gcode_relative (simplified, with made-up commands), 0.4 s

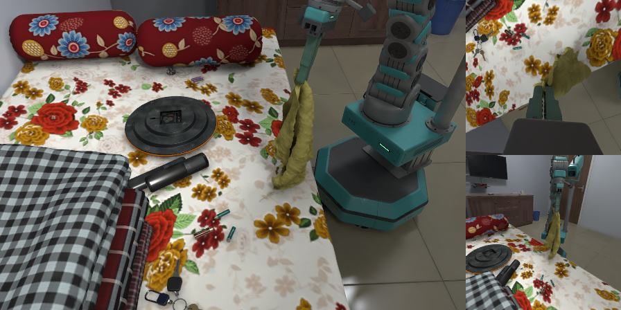R 582 133 348, 28 9 -96, -87 -41 -29, 2. Camera 1035 641 771, -34 -62 -70, -87 49 -1

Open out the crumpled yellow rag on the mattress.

G91 G1 X-32.0 Y33.5 Z62.1 A2.4 B-6.5 C0.2 S0.1
